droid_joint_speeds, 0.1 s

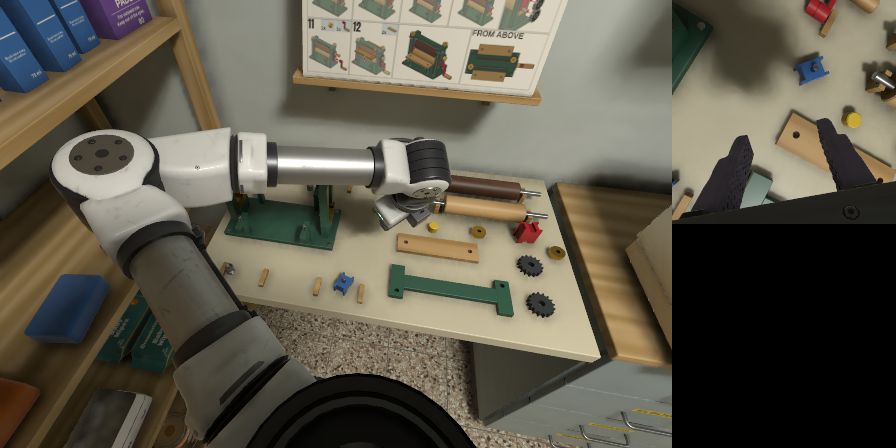R joints -59 102 93 130 108 75 -119, 702 -29 109, 42 5 -91, 63 -73 26, 55. Torso joints 677. Base. Head 10 50. Camera 246 14 604, 64 12 -76, 18 -98 0

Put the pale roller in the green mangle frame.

[0.75, -0.12, -0.01, -0.50, -0.18, 0.23, -0.69, 0.50, 0.000, 0.000, 0.000, 0.00, 0.00, 0.00]
